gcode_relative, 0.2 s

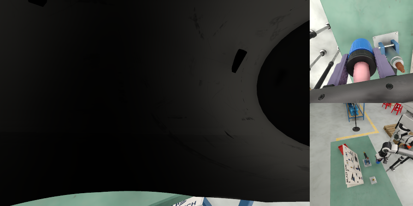R 546 140 193, 1 -1 -100, 100 -9 1, 45. Base. Camera 218 242 373, 80 -47 -37, -49 -87 6

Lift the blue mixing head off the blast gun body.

G91 G1 X-1.4 Y2.1 Z-48.4 A0.0 B0.0 C0.0 S35.3
